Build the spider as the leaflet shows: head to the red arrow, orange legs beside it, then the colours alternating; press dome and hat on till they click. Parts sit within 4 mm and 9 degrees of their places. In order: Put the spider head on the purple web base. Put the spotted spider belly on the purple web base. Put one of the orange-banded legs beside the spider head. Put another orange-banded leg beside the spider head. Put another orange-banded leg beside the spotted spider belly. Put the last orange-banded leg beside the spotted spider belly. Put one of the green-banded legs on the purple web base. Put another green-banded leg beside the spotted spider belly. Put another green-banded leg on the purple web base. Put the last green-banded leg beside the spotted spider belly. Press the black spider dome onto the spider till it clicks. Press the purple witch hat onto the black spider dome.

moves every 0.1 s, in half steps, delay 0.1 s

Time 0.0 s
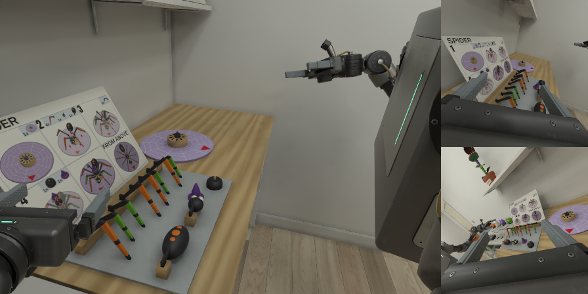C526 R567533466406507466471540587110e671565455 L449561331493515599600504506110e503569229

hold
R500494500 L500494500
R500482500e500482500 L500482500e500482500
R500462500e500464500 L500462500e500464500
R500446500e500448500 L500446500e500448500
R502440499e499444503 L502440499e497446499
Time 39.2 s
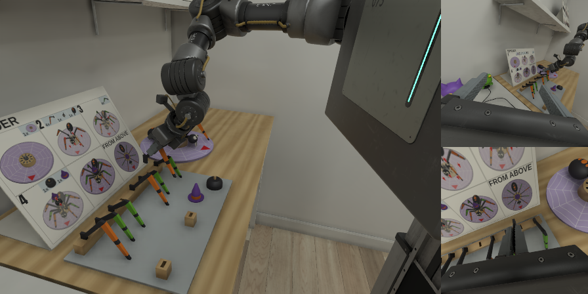C526 R460590428442576531547501588005e501498456 L449544274455515588589504545110e539552200

R536500661500530500500e601500617
R536500661500530500500e614508612 Le500500500
R539500662500530500500
R538504660500530500500
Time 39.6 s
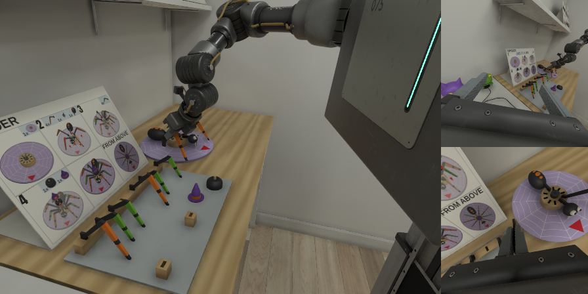C526 R467590458450576542564500577005e522500477 L448544273455515588589504545110e539552200

R538512651500528500500
R529522624500524500500
R522530591501518502500
R513534550
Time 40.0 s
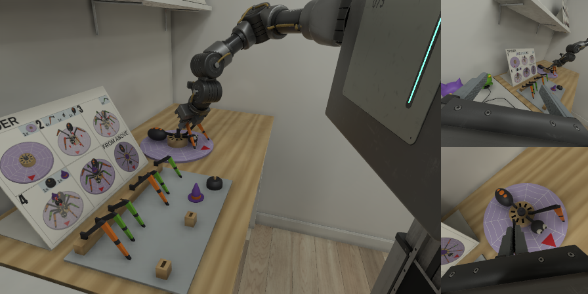C526 R473594482457576549575500566005e538501486 L449544273455515588589504545110e539552200

R507528524500504500500
hold
R500506500
hold
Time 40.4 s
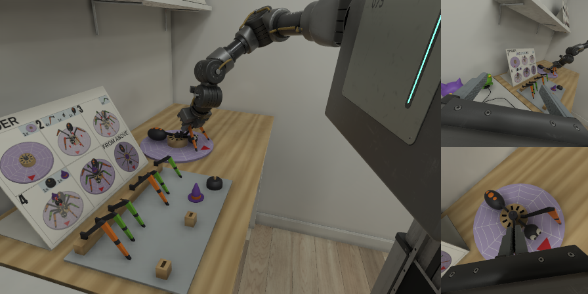C526 R474598486458576550577500564005e539503486 L449544273455515588589504545110e539552200

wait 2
R502502499
R501504497
R501508497e492500493
R499510498
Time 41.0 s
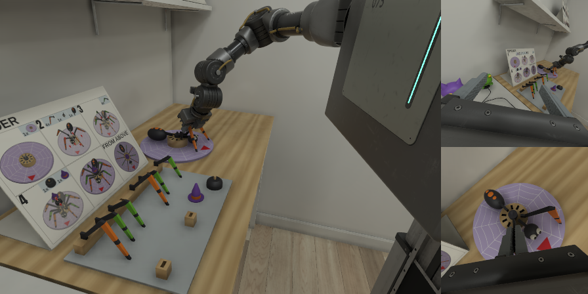C526 R474598485458576550577500564005e538503486 L449544273455515588589504545110e539552200

R499512498
R500514500
R500514500
R501514502
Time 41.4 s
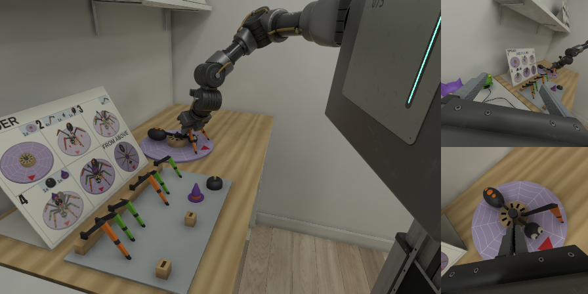C526 R474601485458576550577500564005e537504485 L449544273455515588589504545110e539552200

R502512499e505514501
R502512499e505514501
R500510500e507516501
Re504510500
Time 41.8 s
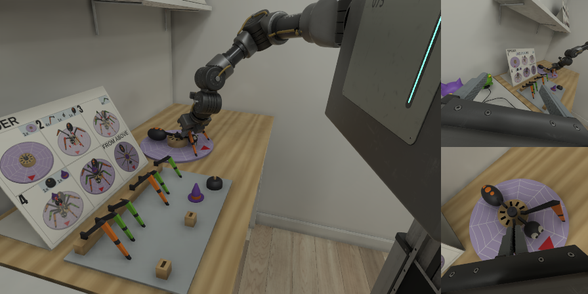C526 R474603485458576550577500564005e538506485 L449544273455515588589504545110e539552200

hold
hold
R500502500500500500510
R500500500500500500509
hold
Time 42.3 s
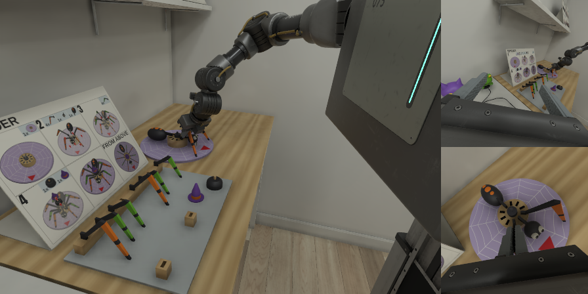C526 R474603485458576550577500564007e538507485 L449544273455515588589504545110e539552200

R498496501
R500470500
R500440500
R499404498499502503500
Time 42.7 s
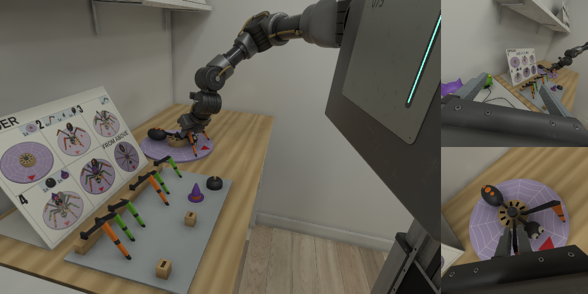C526 R474600485458576550577500564014e540505486 L449544273455515588589504545110e539552200

R497386495498504504500e515448510
R487396485494512510500
R474420471492522518500
R460458449484536528500
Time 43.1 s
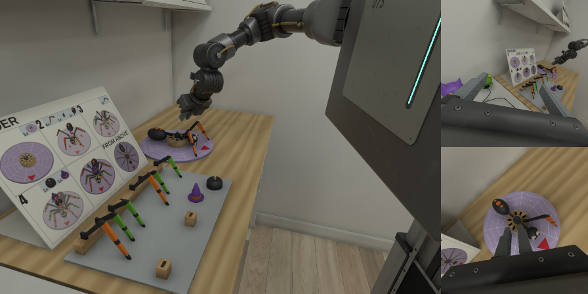C526 R472581483456575550579506561014e540497487 L449544273455515588589504545110e539552200

R451484434475546533500
R448498424466552533500e411496445
R452502419461554529506e408478440
R460502417457554525500e418464441
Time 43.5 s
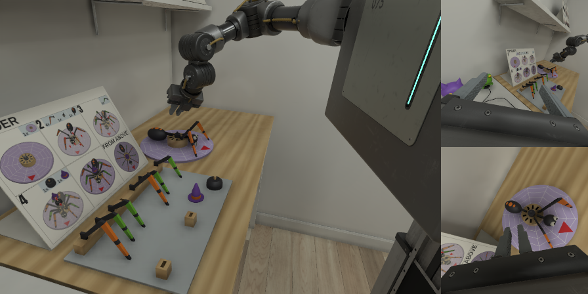C526 R463578471456575550589531533014e524496478 L448544273455515588589504545110e539552200

R466502416454554520500e430466446
R469502414453554515500e444476449
R471502413450556510500e450478453
R476506410449558504500e455482454
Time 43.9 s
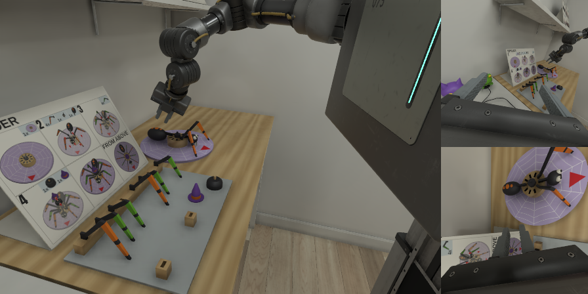C526 R457578455462583541588546489020e512490468 L449544273455515588589504545110e539552200

R481504410451558498500e463486459
R489504407451562495500e464482456
R493502407454564492500e463490455
R497502405456570488500e465498455
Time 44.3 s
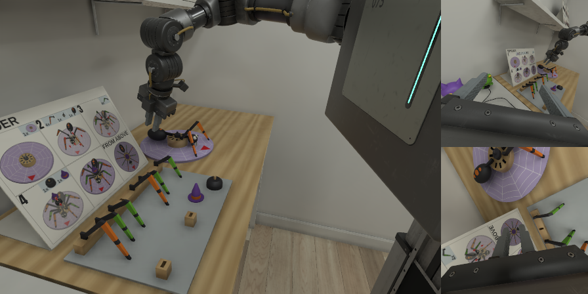C526 R453579438475594525575535443020e505487460 L449544273455515588589504545110e539552200

R500502403461574483500e461498448
R506504405465578479500e462490441
R508502405470582476500e461488435
R515510404479586471500e458500427
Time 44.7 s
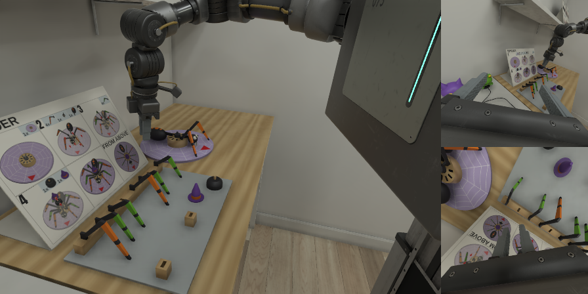C526 R453580420494600508540509409020e498486450 L449544273455515588589504545110e539553200

R517518408487588468500e459514429
R519542420492578470500
R515560438498562476500
R511562464500538484500
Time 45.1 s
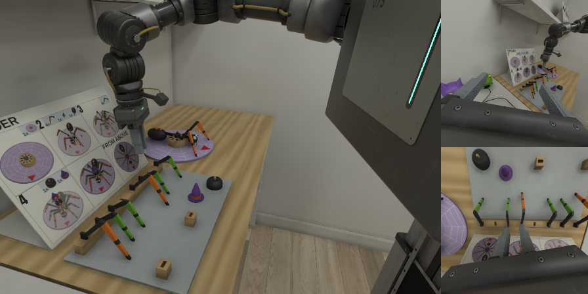C526 R456585404515599497488499401020e491492437 L449544273455515588589504545110e539552200

R504550484500518491500
R501528497501506497500
hold
hold
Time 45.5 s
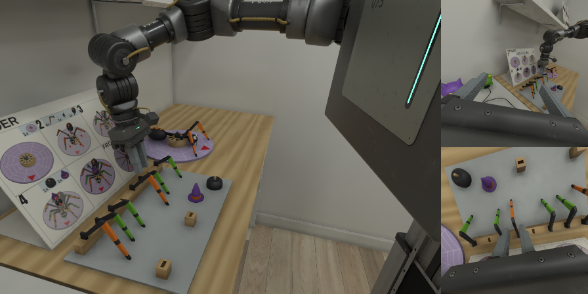C526 R457593400520598495475500403020e489498433 L449544273455515588589504545110e539552200

hold
R500500500
R500506500
R502516499
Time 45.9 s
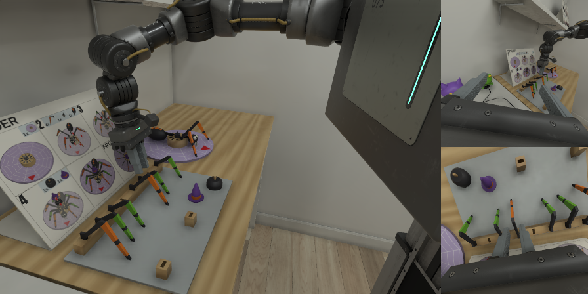C526 R457593400520598495475500403020e489498433 L449544273455515588589504545110e539552200

R502532499
R502546499
R500548500
R500542500
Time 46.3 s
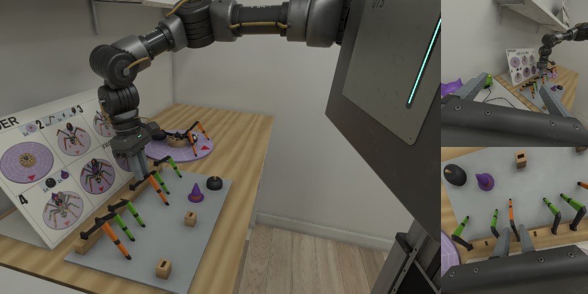C526 R457601400520598495475500403020e489503432 L449544273455515588589504545110e539552200

R498528501
hold
hold
R500500500
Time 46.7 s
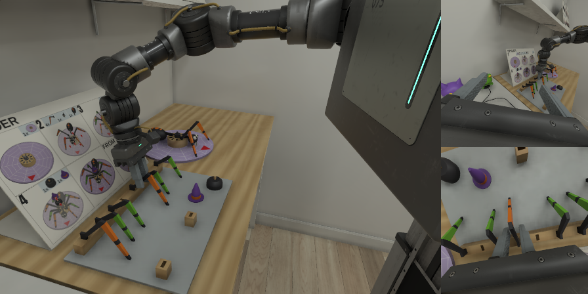C526 R457604400520598495475500403020e489506431 L449544273455515588589504545110e539552200

R500500500498500501480
hold
hold
hold
hold
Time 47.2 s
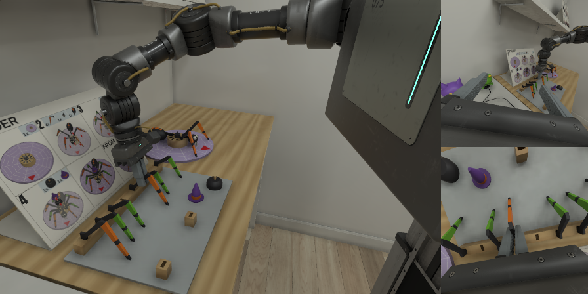C526 R457604400520598495475500403005e489506431 L449544273455515588589504545110e539552200

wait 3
R500470500
R501440502e499454514
R499408503500498500500e504434519
R502402508501494502500e506428522
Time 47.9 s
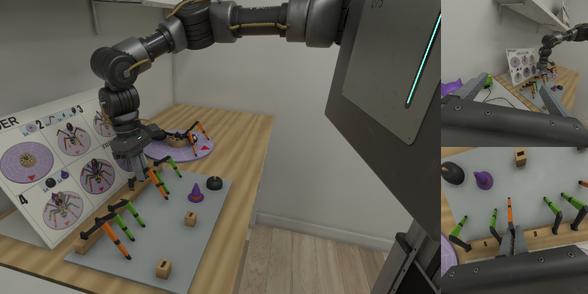C526 R457595400519598495476500403005e489499434 L449544273455515588589504545110e539552200

R501424527503486505500
R503458554504472511500
R503488590508456518500
R501498615510444522500
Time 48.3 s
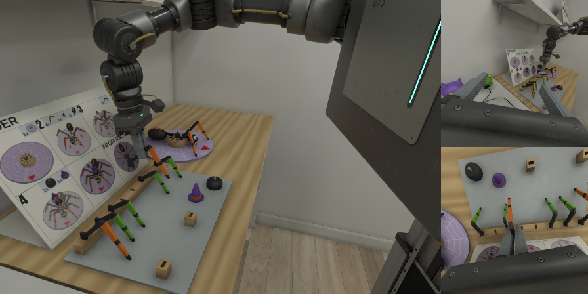C526 R457585409513599500492501400005e493490442 L449544273455515588589504545110e539552201

R501500631515436522500e544472576
R504500636515434519500e550470575
R505498633518434515500e550480573
R505500633518434511500e558498577
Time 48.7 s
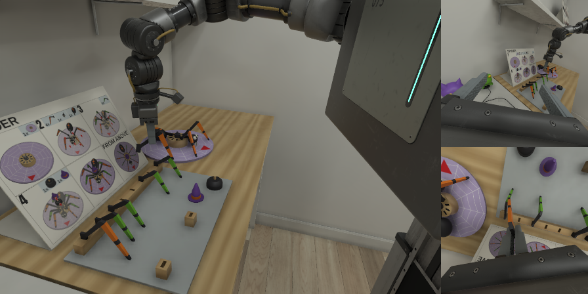C526 R458585434498599512533512406005e502485456 L449544273455515588589504545110e539552200

R505498633517436506500e562510577
R506502637518438503500e565516574
R506498635518438499500e563518566
R507498634518438495500e557516555
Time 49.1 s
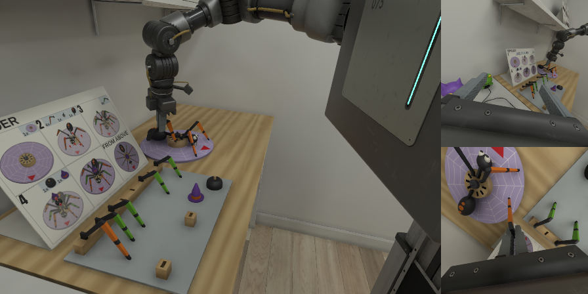C526 R459585459489597520566522429005e514488469 L449544273455515588589504545110e539552200

R508500631515438489500e555518549
R510500630513438486500e548514540
R510500630511440482500e534512527
R509502629508440482500e521512516
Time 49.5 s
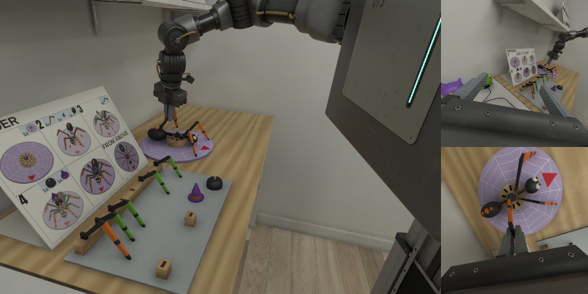C526 R461585484488597523591520462005e523491477 L449544273455515588589504545110e539552201

R511512625505442476500e502516503
R514526621501444474500e477528483
R509544601501452477500e458546471
R506558575499464482500e455568461
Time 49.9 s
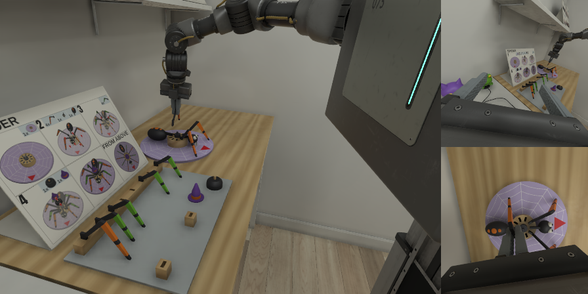C526 R464589506496598521600505497005e520496475 L449544273455515588589504545110e539552200

R503560542500478488500e465570462
R502548520
R499528503
hold
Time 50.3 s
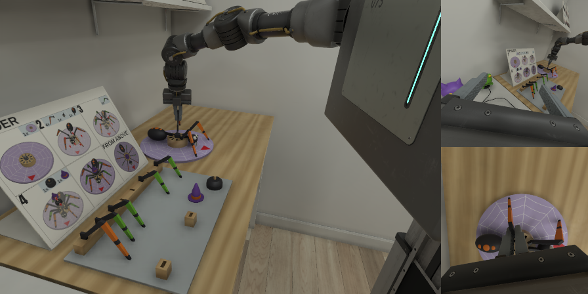C526 R464598512499598520600500506005e514506470 L448544273455515588589504545110e539552201

hold
hold
hold
R500502500
R502504499500498500500
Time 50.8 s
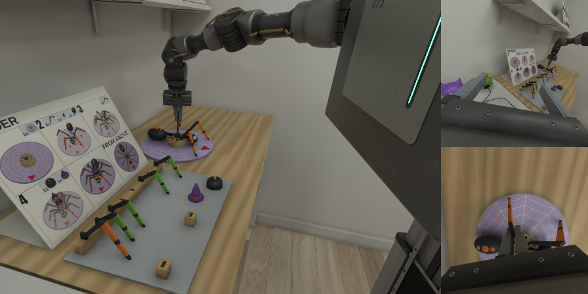C526 R464599512499598521600500506005e514506470 L449544273455515588589504545110e539552201

R503508498
R502510499
R501512502
R500512500
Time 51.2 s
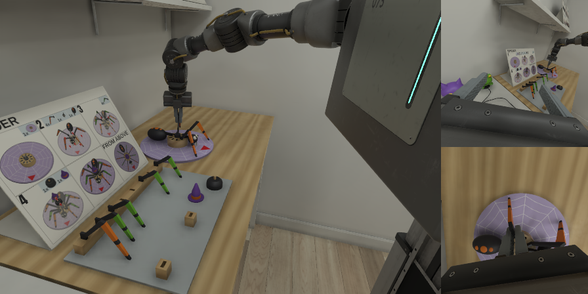C526 R464600512498598520600500507005e514507469 L449544273455515588589504545110e539552201

R500514500
R500514500
R500514500
R500512500
